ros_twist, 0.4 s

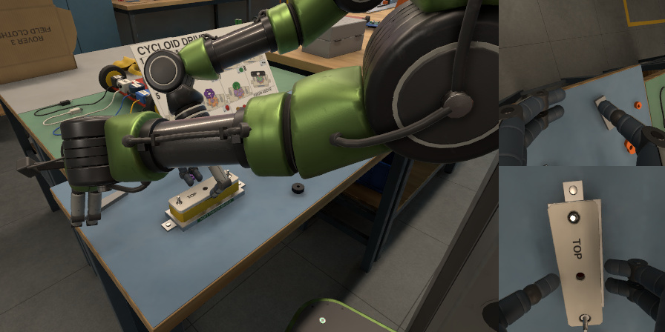R 392 105 41, 1 0 -100, 98 -20 1, 47, tips 0 -32 130, 12 32 132, -12 32 132. L 507 293 85, 46 7 -88, 78 -51 37, 40, tips 0 29 145, 12 -28 146, -12 -29 146. Base. Camera 27 474 449, 47 -68 -56, -83 -56 0

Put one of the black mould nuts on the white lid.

right_twist: {linear: {x: 0.000, y: -0.002, z: 0.032}, angular: {x: 0.00, y: 0.00, z: 0.00}}
right_gripper: {position: 0.049}
right_thumb: {thumb_x: 0.000, thumb_y: 0.000, thumb_z: 0.000}
right_index: {index_x: 0.000, index_y: 0.000, index_z: 0.000}
right_middle: {middle_x: 0.000, middle_y: 0.000, middle_z: 0.000}
left_twist: {linear: {x: 0.000, y: 0.000, z: 0.000}, angular: {x: 0.00, y: 0.00, z: 0.00}}
left_gripper: {position: 0.039}
left_thumb: {thumb_x: 0.000, thumb_y: 0.000, thumb_z: 0.000}
left_index: {index_x: 0.000, index_y: 0.000, index_z: 0.000}
left_middle: {middle_x: 0.000, middle_y: 0.003, middle_z: 0.000}
cmd_vel: {linear: {x: 0.000, y: 0.000}, angular: {z: 0.000}}
